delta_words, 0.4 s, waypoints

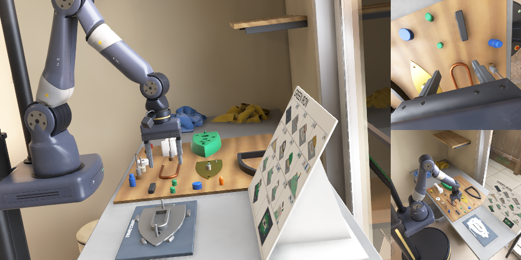R -137 404 1416, 0 100 -1, -100 0 3, 74. Base. Camera 1269, -3 22 97, 99 12 0

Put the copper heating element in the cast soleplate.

R right 1 down 17 away 66 tipaway 0 B500500500
